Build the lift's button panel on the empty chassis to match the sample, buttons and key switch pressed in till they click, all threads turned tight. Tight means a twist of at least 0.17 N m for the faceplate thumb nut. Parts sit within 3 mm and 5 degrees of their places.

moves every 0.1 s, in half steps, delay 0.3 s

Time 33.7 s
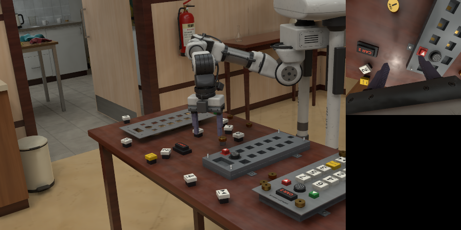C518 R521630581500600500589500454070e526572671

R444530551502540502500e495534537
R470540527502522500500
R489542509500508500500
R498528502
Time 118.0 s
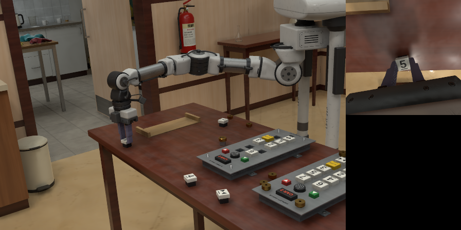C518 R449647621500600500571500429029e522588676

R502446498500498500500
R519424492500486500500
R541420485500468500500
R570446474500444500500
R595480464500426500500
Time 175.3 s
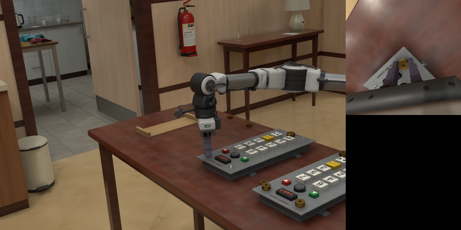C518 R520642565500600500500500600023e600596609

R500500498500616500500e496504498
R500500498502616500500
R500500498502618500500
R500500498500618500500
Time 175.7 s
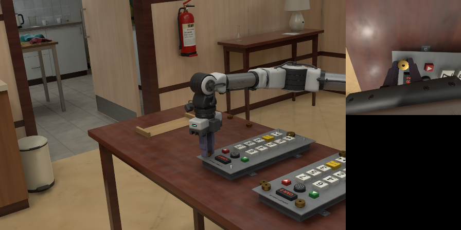C518 R520642565500600500574500567023e600595609

R500500498500616500500
R500500498500616500500
R498500498500618500500
R498500498500618500500
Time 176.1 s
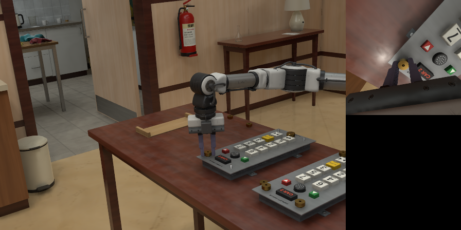C518 R521642565500600500599500487023e600596609

R498500498500616500500
R498500498502616500500e502506498
R498500498502618500500
R498500498500618500500
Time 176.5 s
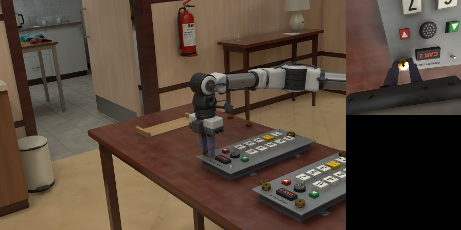C518 R521643565500600500553500415023e600595609

R498500498500616502500
R498500498502616500500
R498500498502618500500
R498500500502618500500
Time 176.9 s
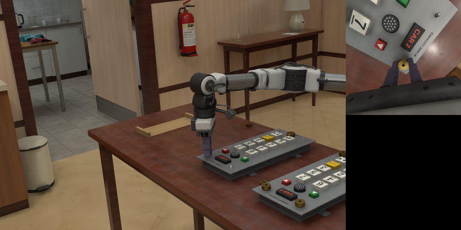C518 R521643565500600500470500405023e600596609

R498500500502616500500
R498500500502616500500
R498500500502618500500
R500500500500610500500e500504502
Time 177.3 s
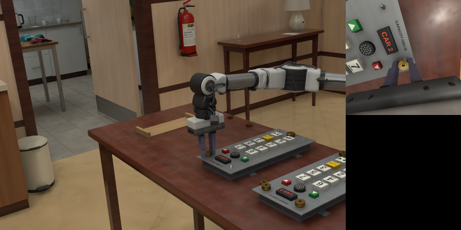C518 R521643565500600500412500452023e600596609

R500500500500568500500
R500500500500526500500
hold
hold
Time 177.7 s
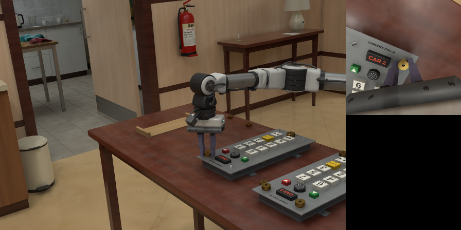C518 R520643565500600500408500540023e600595609

R500500500500498500510
R500500500500500500508
hold
hold
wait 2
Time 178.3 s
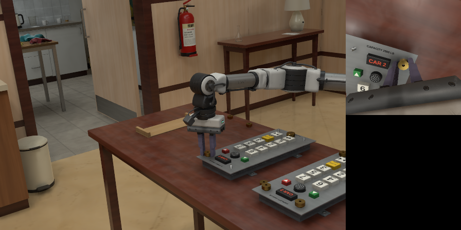C518 R520643565500600500411500545023e600596609

R500500500500492500500
R500500500500450500500
R500500500500408500500
R500500500500388500500
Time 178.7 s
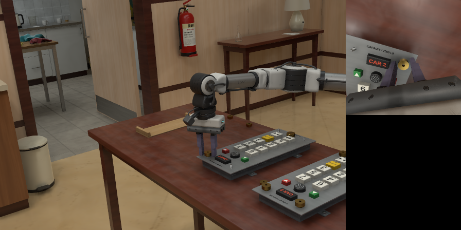C518 R520643565500600500411500545031e600596609

R500500500500384500500
R500500500498382500500
R500500500498382500500
R500500500498382500500
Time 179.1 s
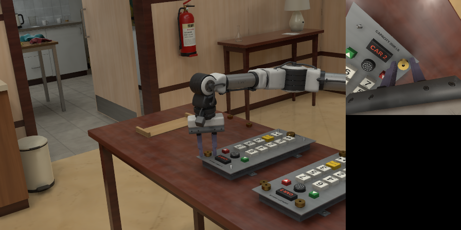C518 R520643565500600500401500490031e600596609

R500500500500384500500
R500500500500384500500
R500500500498382500500
R500500500498382500500
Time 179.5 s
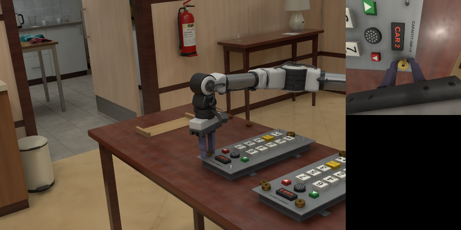C518 R520643565500600500444500417031e600595609

R500500500498384500500
R500500500498384500500
R500500500498384500500
R500500500500382502500
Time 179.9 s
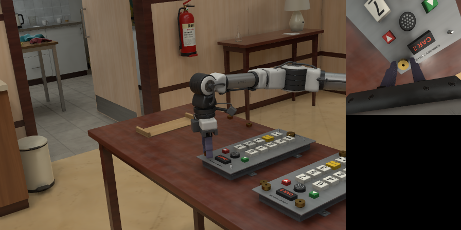C518 R520643565500600500528500404031e600595609

R500500500500382502500
R500498500500384500500
R500500500498384498500
R500500500498382500500
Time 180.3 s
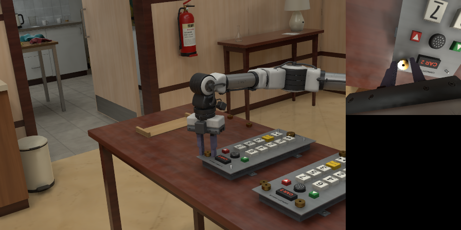C518 R520643565500600500591500459031e600595609

R500500500500382500500
R500500500500384500500e498508498
R500500500500384500500
R498502500498384500500
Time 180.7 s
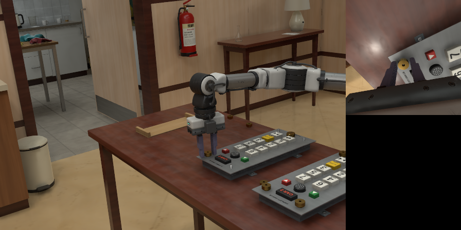C518 R520643565500600500590500544031e600595609

R500502500500390500486
R500500498500430500500
hold
hold
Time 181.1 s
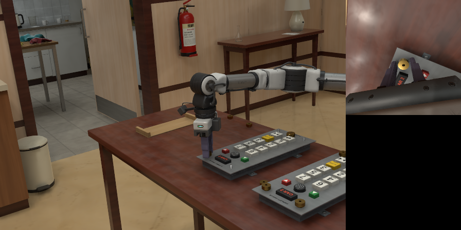C518 R520643565500600500535500594031e600596609

R500500500500500500500
hold
R500500500500508500500
R500500500500548500500
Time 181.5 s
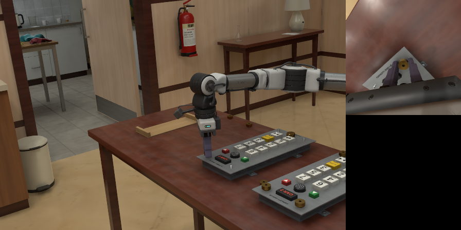C518 R520643565500600500494500600024e600596609

R500500500500592500500
R500500498500614500500
R500500498500616500500
R500500498500616500500
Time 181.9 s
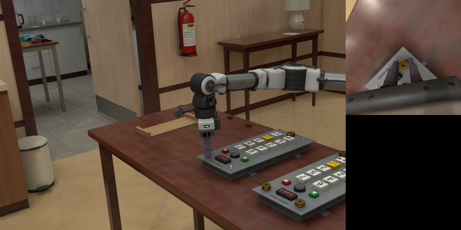C518 R520643565500600500509500600023e600596609

R500500498502618500500
R500500498502618500500
R500500498500616500500e500504500
R500500498500616500500
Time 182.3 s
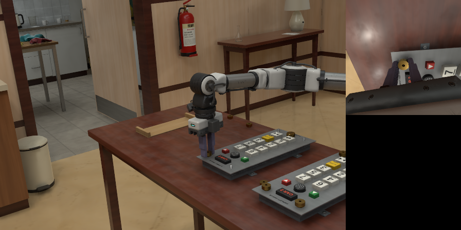C518 R520643565500600500581500559023e600596609

R500500498500616500500
R498500498500618500500
R498500498500618500500
R498500498502616500500
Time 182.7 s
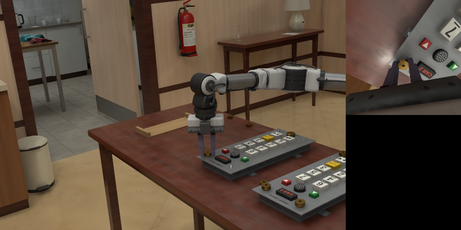C518 R521643565500600500597500476023e600596609

R498500498502616500500
R498500498500618500500e498506498
R498500498500618502500
R498500498502616502500
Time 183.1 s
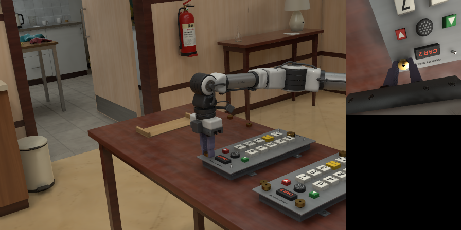C518 R521643565500600500544500410023e600595609

R498500498502616500500
R498500500502618500500
R498500500502618500500
R498500500502618500500
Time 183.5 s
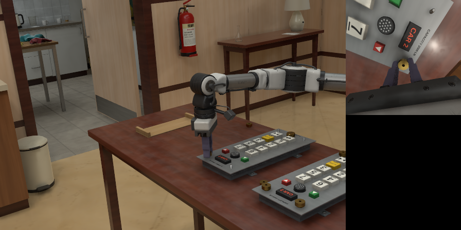C518 R521643565500600500460500408023e600596609

R498500500502616500500
R498500500502616500500
R498500500500610500500e500506500
R500500500500570500500
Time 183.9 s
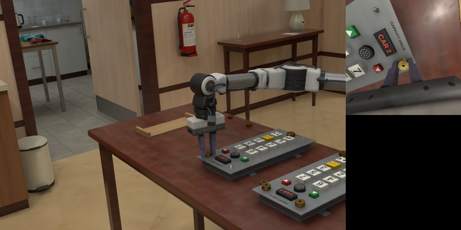C518 R521643565500600500404500472023e600596609

hold
R500500500500504500500
hold
hold
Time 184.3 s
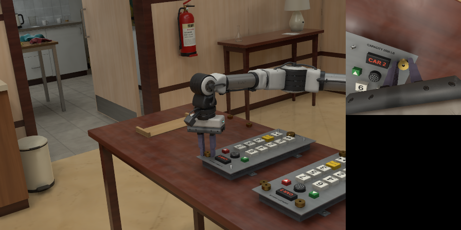C518 R520643565500600500410500543023e600596609

R500500500500500500510
R500500500500500500508
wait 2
R500500500500492500500
R500500500500452500500
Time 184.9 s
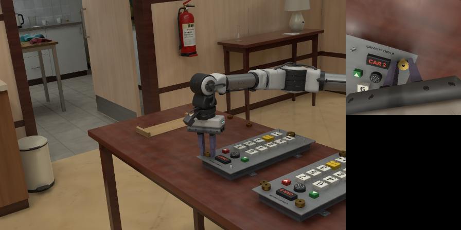C518 R520643565500600500411500545023e600596609

R500500500500408500500
R500500500500386500500
R500500500500384500500
R500500500498384500500
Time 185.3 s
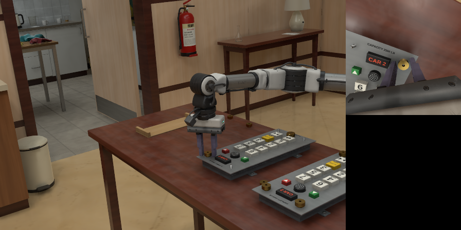C518 R520643565500600500405500531031e600596609

R500500500498382500500
R500500500498382500500
R500500500500384500500
R500498500500384500500
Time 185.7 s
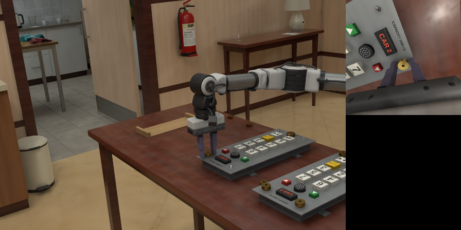C518 R520643565500600500414500449031e600596609

R500498500498382500500
R500500500498382500500
R500502500498384502500
R500500500500384500500
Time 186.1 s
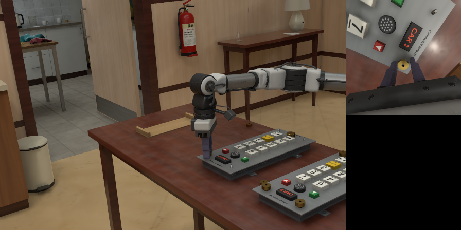C518 R520643565500600500484500401031e600596609

R500500500500382500500
R500500500498382500500
R500500500498384500500
R500500500500384500500
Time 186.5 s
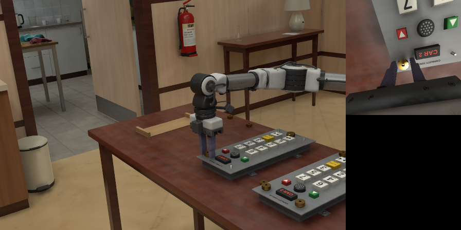C518 R520643565500600500565500424031e600595609

R500500500500382500500
R500500500498382500500
R500500500498384500500
R500500500500384500500
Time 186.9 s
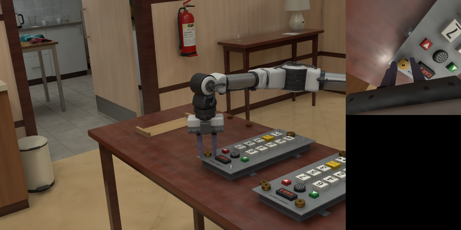C518 R520643565500600500600500502031e600595609

R500500500500384500500
R500500500500382500500
R500500500500390500486
R500500500500432500500e498508498
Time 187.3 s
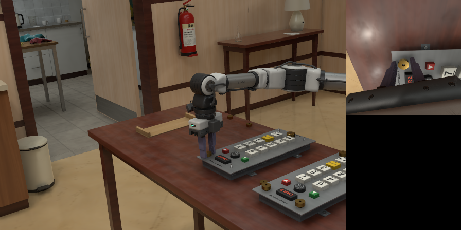C518 R520643565500600500563500578031e600595609

R500500500500476500500
hold
hold
hold
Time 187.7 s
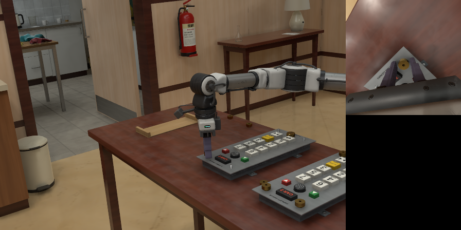C518 R520643565500600500496500600031e600596609

R500500498500508500500
R500500498500548500500
R500500498500592500500
R500500500500612500500
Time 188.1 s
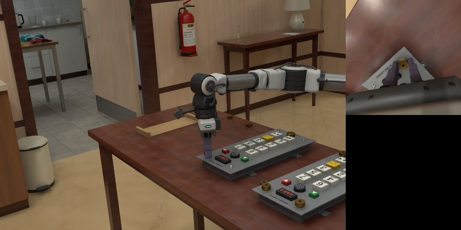C518 R520643565500600500494500600023e600596609

R500500500500616500500
R500500498500618500500
R500500498500618500500
R500500498502618500500
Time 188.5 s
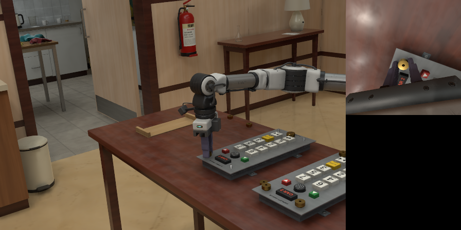C518 R520643565500600500538500592023e600596609

R500500498502616500500
R500500498500616500500
R500500498500618500500
R498500498500618500500e498508498
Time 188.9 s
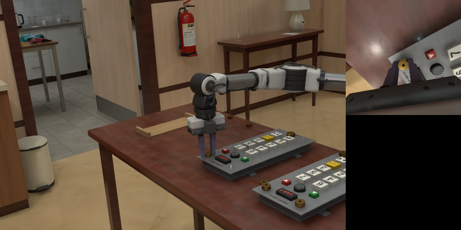C518 R520643565500600500598500519023e600596609

R498500498500616500500
R498500498500616500500
R498500498500618500500
R498500498502618500500
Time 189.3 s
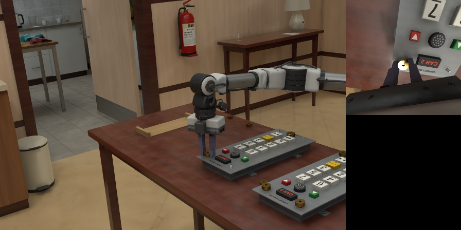C518 R521643565500600500578500437023e600596609

R498500498502616500500
R498500498502616500500
R498500498502618500500
R498500498502618502500
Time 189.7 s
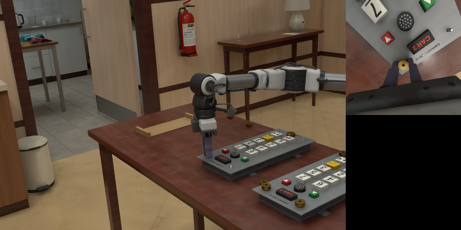C518 R521643565500600500502500400023e599596609

R498500498502616502500
R498500498500616500500
R498500498500618500500
R500500500500618500500
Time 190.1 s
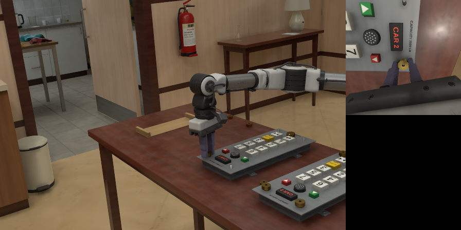C518 R521643565500600500425500434023e600596609

R500500498500608500500
R500500498500568500500
R498500498500526500500
hold
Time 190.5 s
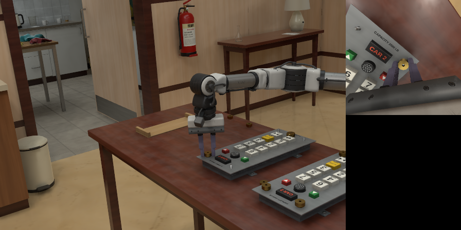C518 R520643565500600500401500516023e600596609

hold
R500500500500500500500
hold
hold
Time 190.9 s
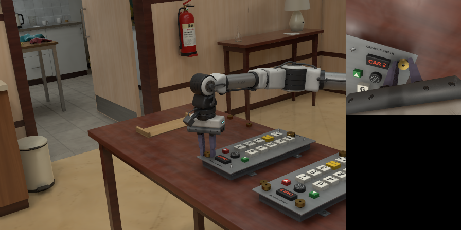C518 R520643565500600500411500545023e600595609

hold
R500500500500500500510
R500500500500500500508
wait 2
R500500500500496500500
R500500500500460500500
R498500500500414500500
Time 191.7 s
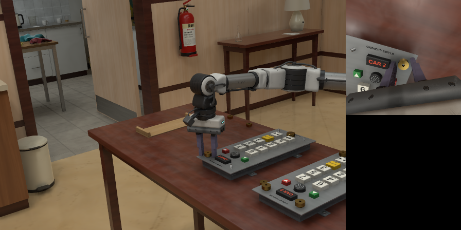C518 R520643565500600500411500545033e600595609

R498500500500388500500
R500500500500384500500
R500500500498384500500
R500500500498382500500
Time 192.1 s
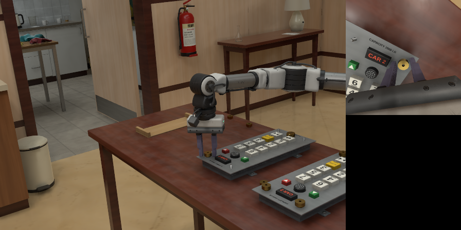C518 R520643565500600500401500516031e600595609

R500500500500382500500
R500500500500384500500
R500500500498384500500
R500500500498382500500
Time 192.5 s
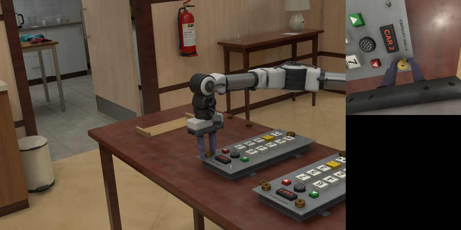C518 R520643565500600500424500434031e600595609

R500500500498382500500
R500500500498384500500
R500500500498384500500
R500500500500382502500
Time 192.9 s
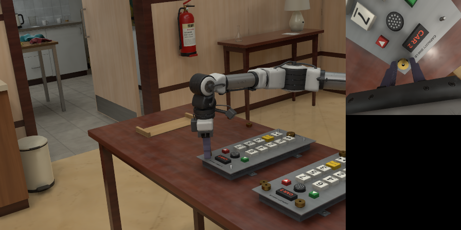C518 R520643565500600500502500400031e600595609

R500500500500382502500
R500498500500384500500
R500500500498384500500
R500500500498382500500
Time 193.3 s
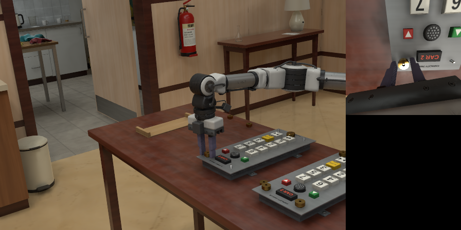C518 R520643565500600500570500429031e600595609

R500500500500382500500
R500500500500384500500
R500500500500384500500
R500500500500384500500e498508498
